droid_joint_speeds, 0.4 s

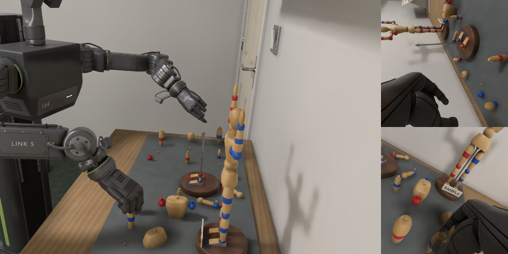R joints 80 66 -87 99 69 -50 43, 578 -301 65, 0 17 -99, 100 0 0, 6, tips 13 25 104, 13 51 106, 5 37 56, -8 33 50, -18 34 45. L joints 84 43 -83 110 36 -63 4, 614 132 159, 62 41 -67, -55 83 0, 13, tips 13 -22 104, 13 -58 106, 5 -37 63, -8 -34 55, -18 -33 50. Torso joints 586. Base. Camera 892 -852 538, -29 88 -38, 94 33 6

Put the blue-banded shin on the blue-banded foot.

[0.06, 0.01, 0.04, 0.02, 0.05, -0.09, -0.02, 1.00, 0.000, 0.000, 0.000, 0.000, 0.000, 0.000, 0.000, 0.000, -0.006, 0.000, 0.002, -0.004, -0.001, 0.002, -0.004, 0.00, 0.00, 0.00, 0.00, 0.00, 0.00, 0.00, 0.84, 0.000, 0.000, 0.000, 0.000, 0.000, 0.000, 0.000, 0.000, 0.000, 0.000, 0.000, 0.000, 0.000, 0.000, 0.000, 0.000, 0.000, 0.000, 0.000]
